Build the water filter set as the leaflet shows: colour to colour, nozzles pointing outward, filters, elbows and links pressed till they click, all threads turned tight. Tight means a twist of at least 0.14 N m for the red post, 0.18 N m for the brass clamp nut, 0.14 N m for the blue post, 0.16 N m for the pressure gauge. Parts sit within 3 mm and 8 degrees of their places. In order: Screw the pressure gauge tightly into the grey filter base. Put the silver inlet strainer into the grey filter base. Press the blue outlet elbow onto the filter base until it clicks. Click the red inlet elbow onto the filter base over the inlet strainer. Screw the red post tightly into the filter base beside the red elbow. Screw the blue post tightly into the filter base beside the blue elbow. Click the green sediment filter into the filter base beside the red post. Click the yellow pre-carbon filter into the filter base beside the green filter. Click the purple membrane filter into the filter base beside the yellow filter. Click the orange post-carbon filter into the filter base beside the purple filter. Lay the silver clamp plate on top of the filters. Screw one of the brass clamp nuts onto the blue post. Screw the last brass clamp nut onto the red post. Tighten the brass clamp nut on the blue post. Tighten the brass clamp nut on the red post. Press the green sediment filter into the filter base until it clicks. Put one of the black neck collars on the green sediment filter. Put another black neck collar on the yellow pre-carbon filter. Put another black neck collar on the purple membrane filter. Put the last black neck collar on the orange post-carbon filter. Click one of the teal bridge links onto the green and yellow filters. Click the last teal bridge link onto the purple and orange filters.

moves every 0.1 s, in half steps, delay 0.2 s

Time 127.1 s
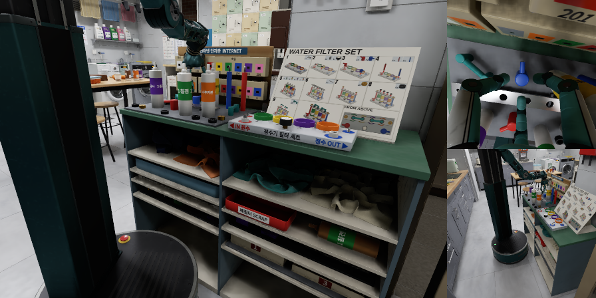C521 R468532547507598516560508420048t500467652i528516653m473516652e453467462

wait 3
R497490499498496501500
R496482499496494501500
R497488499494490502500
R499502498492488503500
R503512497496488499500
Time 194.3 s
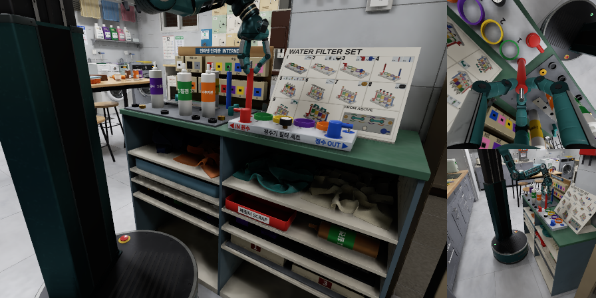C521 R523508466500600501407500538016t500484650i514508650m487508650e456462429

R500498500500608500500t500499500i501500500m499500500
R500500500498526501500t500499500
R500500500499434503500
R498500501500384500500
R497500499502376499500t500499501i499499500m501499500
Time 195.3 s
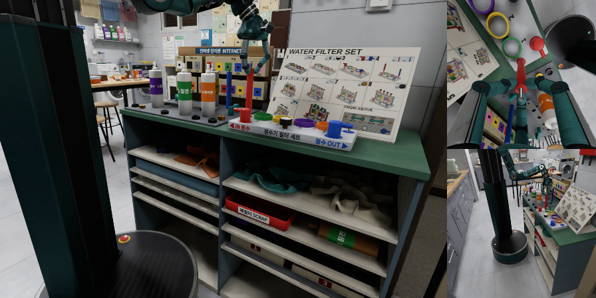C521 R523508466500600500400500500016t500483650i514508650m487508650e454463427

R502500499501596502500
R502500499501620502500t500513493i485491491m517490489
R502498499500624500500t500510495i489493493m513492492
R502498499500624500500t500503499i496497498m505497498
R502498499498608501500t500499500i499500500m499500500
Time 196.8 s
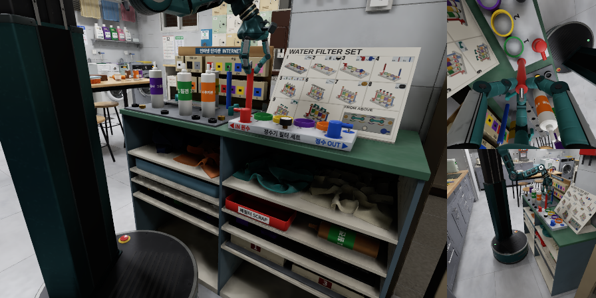C521 R523508466500600500400500496016t500483651i515508650m486508651e454463426

R500500500500620500500
R500500500500624500500t500514493i481489489m520489488
R500500500500624500500t500505498i493496497m507496497
R500498500500608500500t500499500i501500500m499500500
R500500500498524501500t500499500
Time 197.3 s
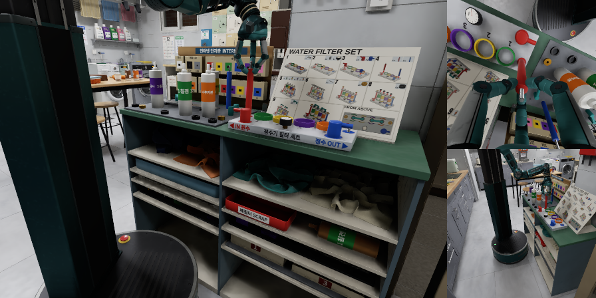C521 R523508466500600501433500575016t500484651i514508650m486508651e460459434

R500500500499434503500t500498499i501501499m499501499
R500500500500386500500
R499500498500376500500t500501500i499499500m502499499
R499500498499376498500t500510497i487493495m514492494
R499500498501384497500t500518492i478487487m523487486
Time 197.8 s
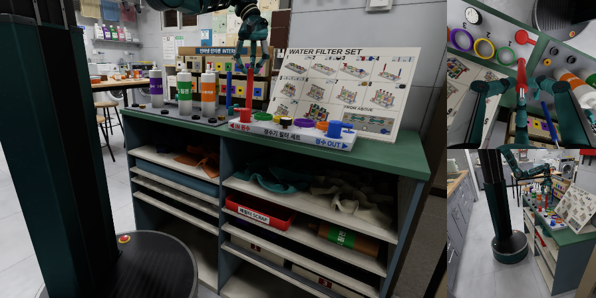C521 R523508466500600500418500558021t500481650i517510650m485509651e461459435

R502498499501426497500t500520490i476486484m525485483
R502498499502470499500
hold
hold
R502500499500550500500t500516491i480488487m522487486
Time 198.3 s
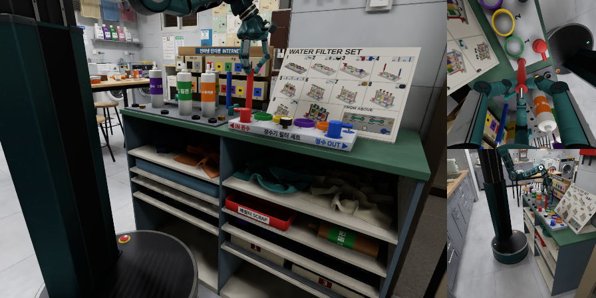C521 R523508466500600500400500494016t500483651i514508650m487508650e453463426

R500500500500600500500t500518490i478487485m523487484
R500500500500624500500t500519489i477487484m524486482
R502500499501624502500t500514492i482490489m519489488
R502500499501624502500t500505498i494496497m507496497
R500498500498608501500t500499500i501500500m499500500
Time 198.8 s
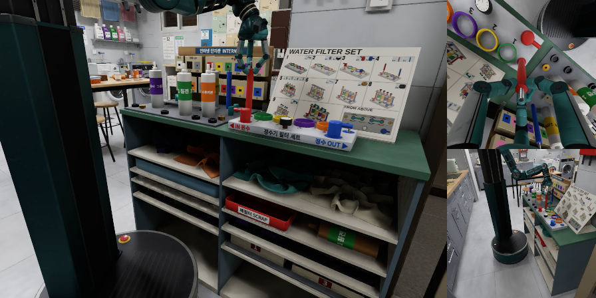C521 R523508466500600501419500558016t500483651i514508650m487508650e458461432

R500500500498524501500t500499500m499501500
R500500500500434500500t500498500i501501500m499501500
R499500498500386500500
R497500499500376500500t500497501i503502501m500500501
R499500498500376500500t500502500i498499500m503498499
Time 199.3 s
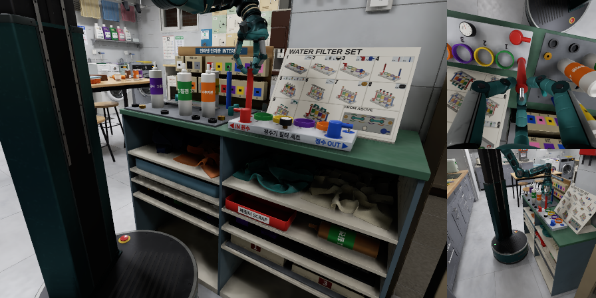C521 R523508466500600501433499574021t500480651i517510651m485509651e463458437

R501500497501384497500t500511495i486492493m514492492
R502500499501426497500t500519490i476486485m523486484
R502500499501480497500t500519490i476486484m526485482
R500498500500544500500
R500498500501594502500t500515492i479488487m522487485
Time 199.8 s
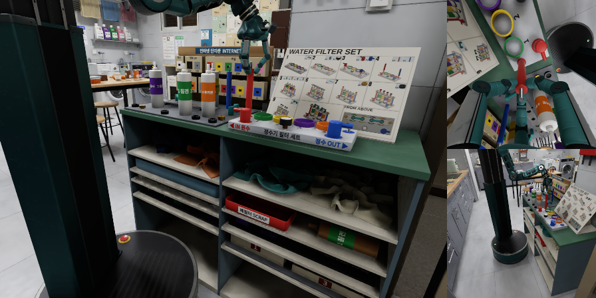C521 R523509466500600500400500495016t500483650i514508650m486508651e453463426

R500498500500620500500t500514493i481489488m521488486
R500498500500626500500t500511495i485492492m516491491
R500498500500624500500t500504498i495497497m506497497
R500498500500608500500t500499500i501500500m499500500
R500498500500524500500t500499500
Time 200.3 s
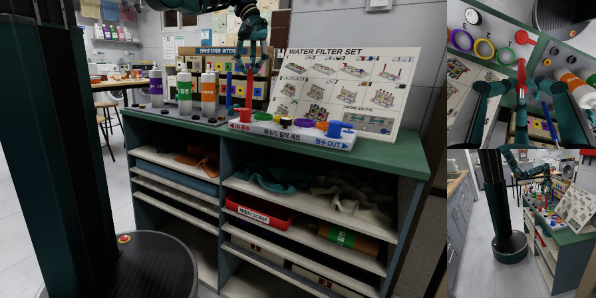C521 R523509466500600501434499575017t500483650i514508650m486508651e460459434

R500500500500434500500t500499500m499500500
R500500500500386500500
R497500499500376500500t500496502i503502502m500500502
R499500498499376498500t500501500i498499499m503498499
R501500497499384498500t500510496i486492493m514492492
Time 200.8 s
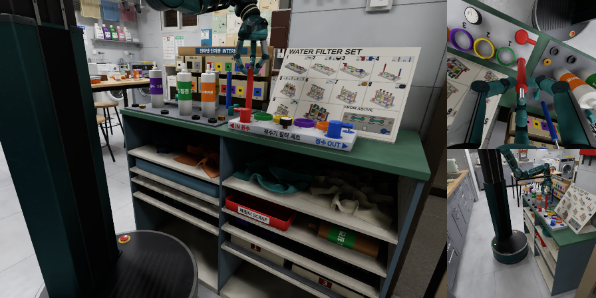C521 R523508466499600501418499558021t500481651i516509651m485509651e461459435

R504500499501426497500t500520490i475486485m524486483
R502498499501480497500t500520489i475486483m526485481
R500498500500544500500t500518490
R500498500501594502500m525486482
R502498499500620500500t500513494i482490489m519489488
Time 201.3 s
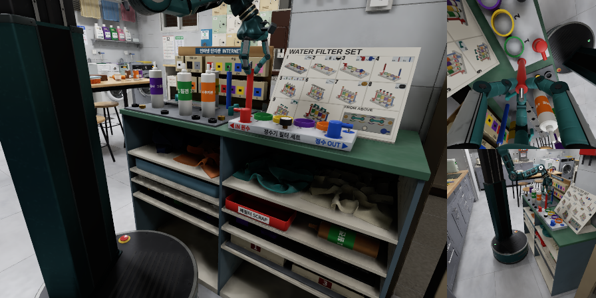C521 R523509466500600500400500500016t500483650i514508650m487508651e453463426

R500498500500626500500t500509496i486492493m514492492
R500498500500624500500t500503499i495497498m505497498
R500498500500608500500t500500499i500500499m500500499
R499498498498526501500t500499500i501500500m499500500
R500500500498434501500m499500499
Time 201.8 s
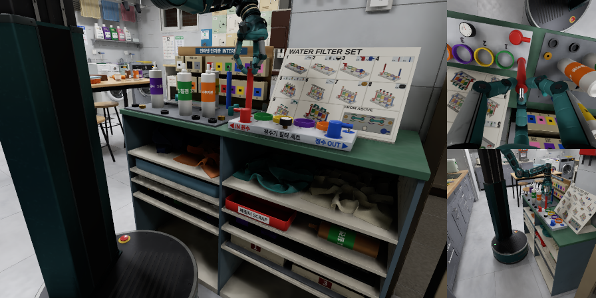C521 R523508466501600501451500587018t500482651i515509651m486508651e463458437

R497500499500384500500
R497498499500376500500t500496502i503502502m500500502
R499498498500376500500t500501500i497498499m503498499
R502500499499384498500t500511495i486492493m515492492
R504502499501426497500t500521489i475485484m524486483
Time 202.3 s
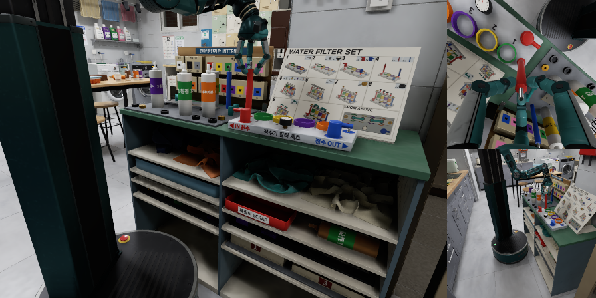C521 R523508466499600500407500538023t500479652i517510652m484509652e458461432

R502500499501480497500t500520489i475486483m526485482
R502500499502546499500t500519490
R502500499501596502500
R502500499501620502500
R502500499500624500500t500514493i481489489m519489488
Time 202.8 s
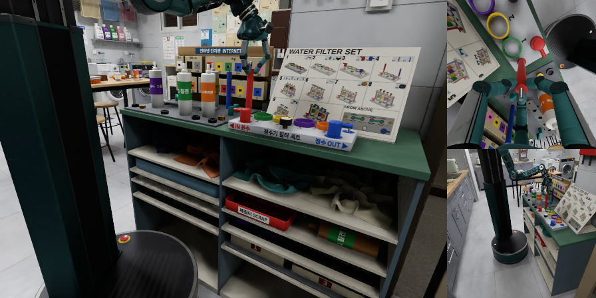C521 R523509466500600501402500518016t500483650i514508650m487508651e454463427

R500500500500624500500t500505498i493496497m507496497
R500498500498608501500t500499500i501500500m499500500
R501500497498526501500t500499500
R500500500500434500500t500499499i501501499m499501499
R497500499500384500500i500500499
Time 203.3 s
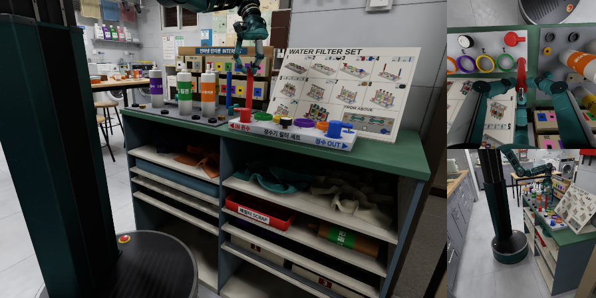C521 R523508466501600500462500592019t500481651i516509651m485508651e465456439

R497498497500376500500t500500501i498499500m502499500
R499500498500376500500t500510497i487493494m513493494
R502500499499384498500t500518492i478487487m523487486
R502500499501426497500t500520489i476486484m526485482
R502500499501472497500
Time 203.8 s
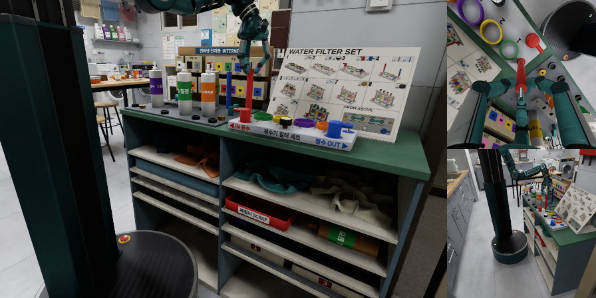C521 R523508466499600500401499517017t500482651i514508650m486508651e456462430

hold
hold
R502500499501550502500
R502500499501600502500
R500500500500622500500
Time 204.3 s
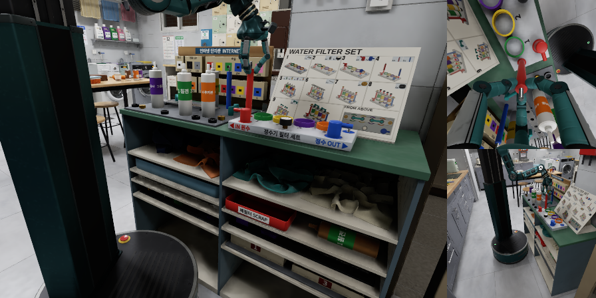C521 R523508466501600500400501497016t500483650i514508650m487508651e453463426

R500500500500624500500t500514493i482490489m519489488
R500500500500624500500t500505498i494496497m507496497
R502500499500608500500t500499500i501500500m499500500
R502500499498526501500t500499500
R500500500498440501500t500499500i501501500m499501500
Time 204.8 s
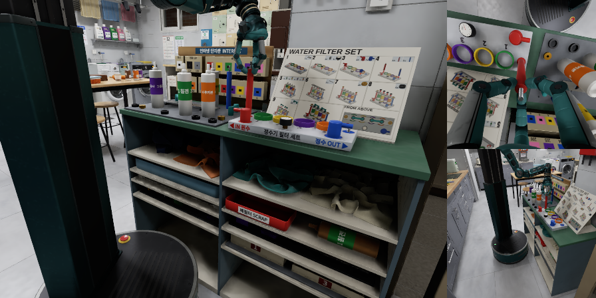C521 R523508466501600501450500587017t500482651i514508650m486508651e463458437

R500500500500420500500
R499498498500440500500
R499498498500454500500t500500499
R500500500500458500500m500500499
R500502500502460499500
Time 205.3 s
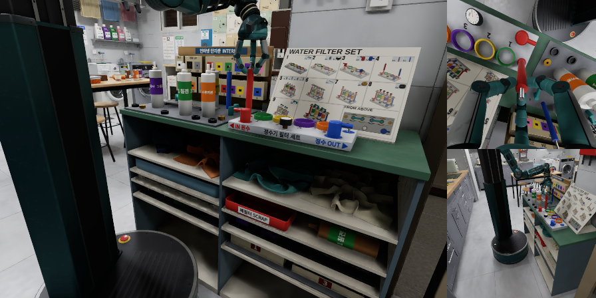C521 R523508466500600500423500563021t500481651i517510651m484509651e461459435

R500502500502454499500t500499502i501501502m498501501
R500500500500426500500t500500502i503502502m497502502
R499500498500406500500t500501502
R501498497501430497500t500504501
R502498499501480497500t500504498i493496497m506496497
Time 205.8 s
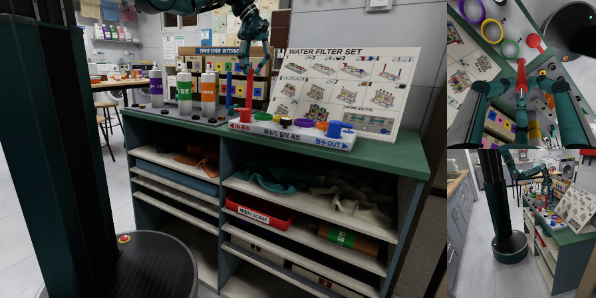C521 R523508466500600500401500516025t500480652i518511652m482510652e456462429

R500500500500544500500t500513493i481489490m518489490
R499502503501594502500t500520489i472484483m527484483
R499500503500620500500t500518491i478487487m523487486
R501500502500626500500t500514493i483490490m518490490
R501500502500626500500t500505498i494497497m506497497
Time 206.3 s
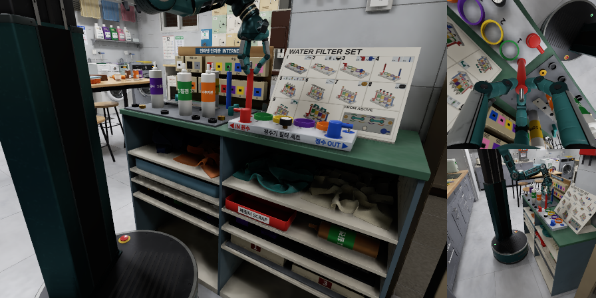C521 R523509466500600501407500538016t500484651i514508650m485508651e456462429

R500500500500464500500t500499500i500500499m499501500
Ri501500499m498501500
Rt500499499i501500499m497502500
Rt500499499m498501500
Rt500498500
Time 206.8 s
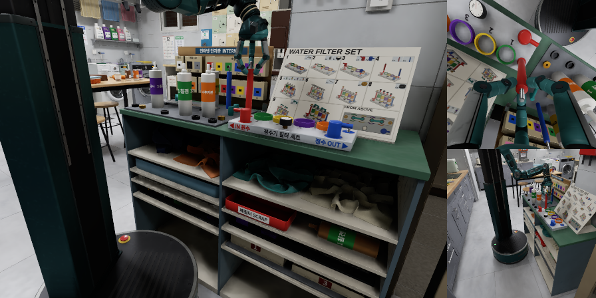C521 R523508466500600501416500554020t500482652i516509651m484509651e459460433

Rt500497501i500500502m501499501
R501502502498500501500
Ri499499502
Ri497498501m503498501
R500500500500508500500i496498500
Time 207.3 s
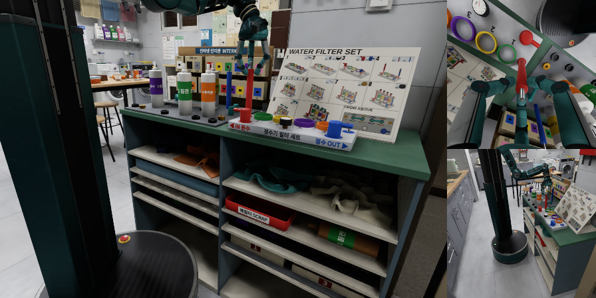C521 R523509466500600500416500554023t500479652i517510652m484509652e458460433

R501500502500528500500i499499499m504498500
R501500502500544500500t500505498i492495496m507496496
R502500499500552500500t500513495i483490490m516491490
R502500499498554501500t500519490i475485483m523487483
R502500499498554501500t500518491
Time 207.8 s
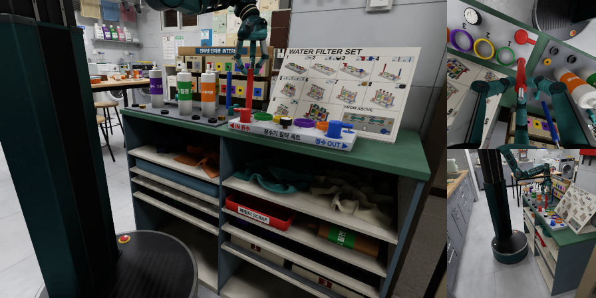C521 R523509467500600500429500571018t500480651i514508652m487508652e461459435

R501498497500546500500
R501498497500526500500m521488486
R501498497500510500500
hold
hold
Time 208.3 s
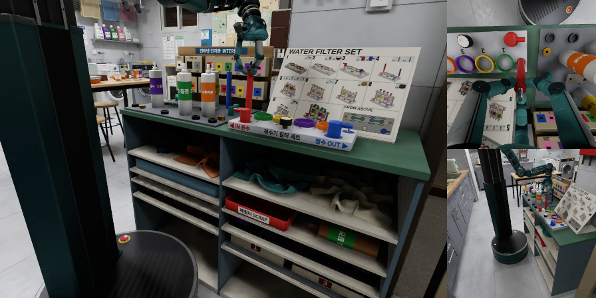C521 R523509467500600500458500591016t500481651i513508652m488507651e466456439

Rt500511495i485492491m513492492
Rt500502499i497498499m502499499
Rt500499500i501500500m499500500
R501498497500500500500t500498500i501501500m499500500
R501490497500492500500t500498500i501501500m499500500
R502476499500482500500t500501500i499499499m501499499
R500454500500472500500t500496500i503502499m497502499
R500438506500464500500t500494500i508505499m492505500
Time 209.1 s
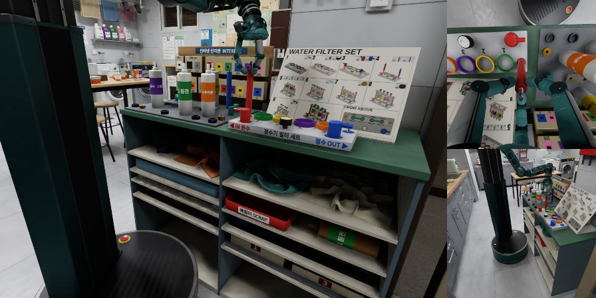C521 R523508466500600500457500590021t500479651i516509653m485509652e466456439

R505444543500460500500t500495501i508505500
R510462583500460500500t500497501
R515476609500466500500i502501501m497502501
R519484614500474500500
R517486602500480500500
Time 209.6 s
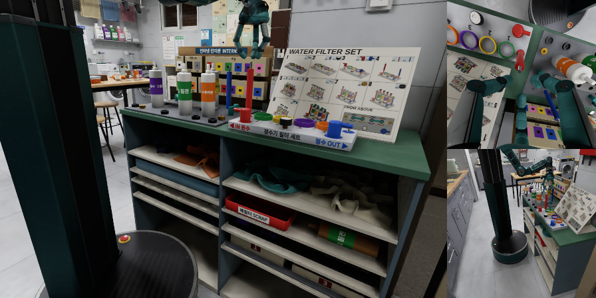C521 R524496475500600500431500572036t500474652i523513652m478513652e466454443

R512488583502482499500
R507496557502486499500
R503504533502490499500
R501506515
hold
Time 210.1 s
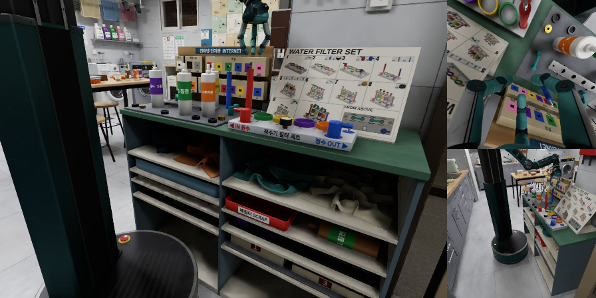C521 R528493499500600499418500558038t500473652i524514653m476514652e472442458

hold
hold
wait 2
R502500499
R502502499
hold
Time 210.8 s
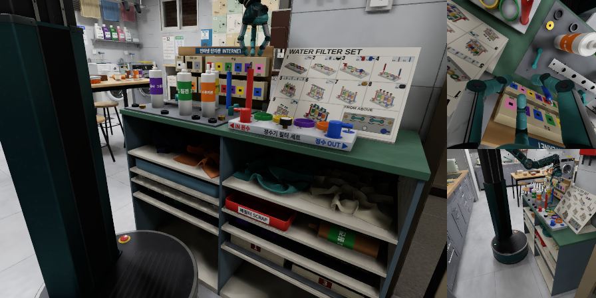C521 R528493501500600500417500556038t500473652i524514653m476514652e472442459

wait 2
B500500499
B500500493
B500500480
R501500497 B500500465
R503500497 B500500452
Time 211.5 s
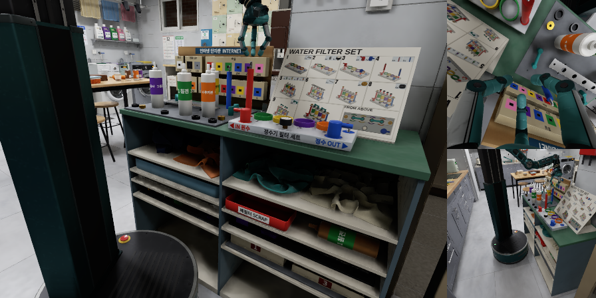C521 R528494500500600500418500557038t500473652i524514653m476514652e472442459

B500500441
R503498497 B500500432
B500500426
R499500498 B500500424
B500500424
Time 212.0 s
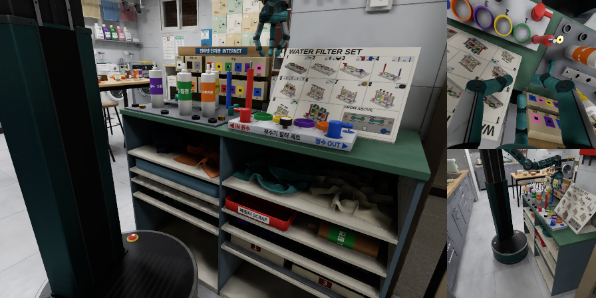C521 R543494478500600500429500571038t500473652i524514653m476514652e480442447

B500500427
B500500432
B500500441
B500500452
B500500465
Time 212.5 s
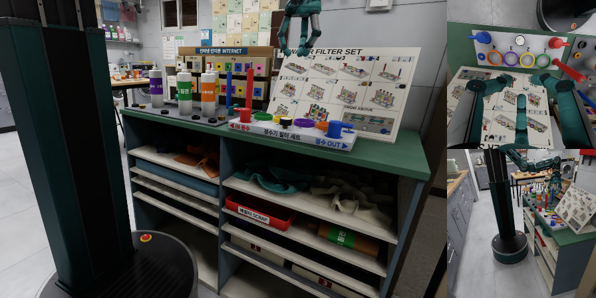C521 R555494441500600500450500587038t500473652i524514653m476514652e486442429

R500500503 B500500478
B502500492
R499498504 B511500499
R500500503 B526500501
B542500500
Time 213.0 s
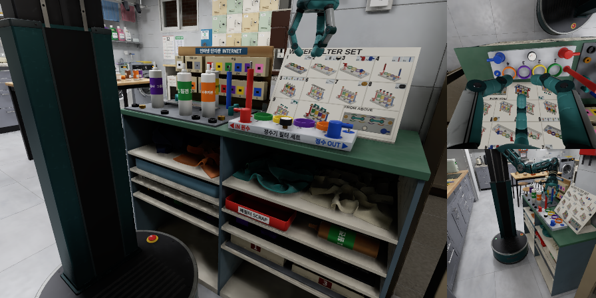C521 R557494425500600500461500592038t500473652i524514653m476514652e488442420

B552500500
B556500500
B554500499
B547500499
B534500499
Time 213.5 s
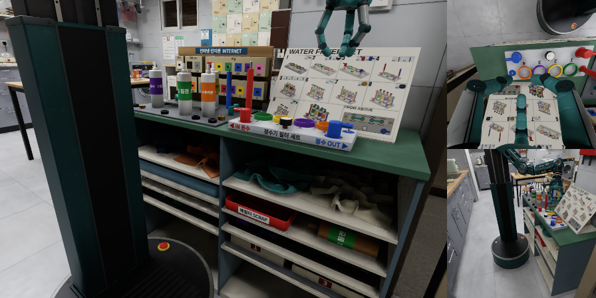C521 R575494412500600500461500592038t500473652i524514653m476514652e505442408

B517500500
B504500503
B499500510
B499500520
B499500530
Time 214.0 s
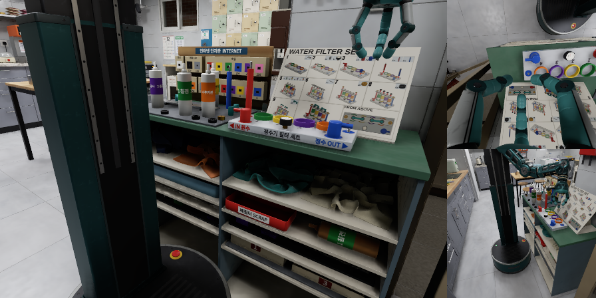C521 R587494403500600500461500592038t500473652i524514653m476514652e517442399

R503502500 B500500539
B500500548
R500500503 B501500556
B500500562
B500500568
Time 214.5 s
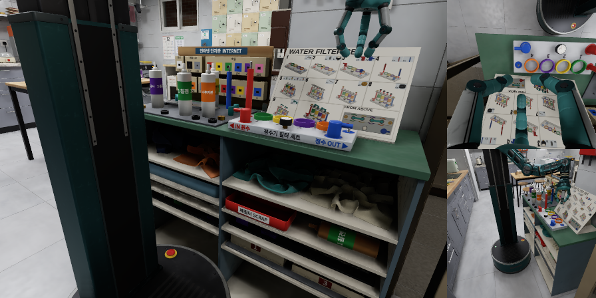C521 R584494420500600500450500587038t500473652i524514653m476514652e515442407

B500500574
B500500578
B500500581
R500500500 B500500583
R498498501500498500500 B500500585
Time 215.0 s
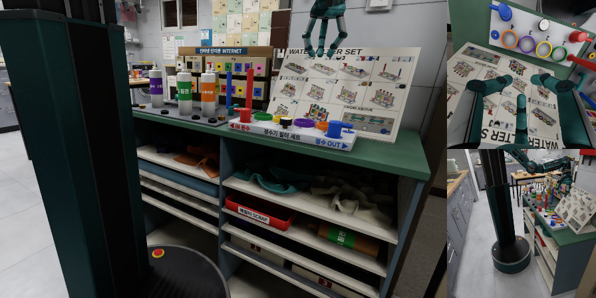C521 R572494455500600500430500572038t500473652i524514653m476514652e509442425

B500500585
B500500583
B500500581
B500500577
B500500573
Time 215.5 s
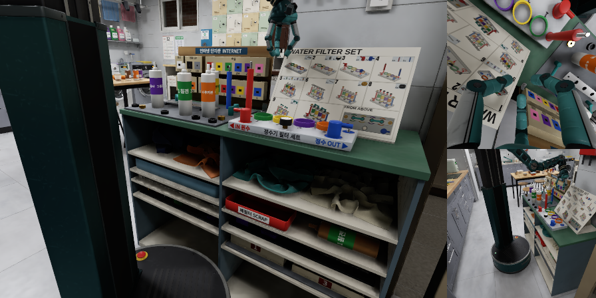C521 R547494491500600500411500547038t500473652i524514653m476514652e496442443

B500500567
B500500561
B500500553
R502500498 B500500545
B500500536
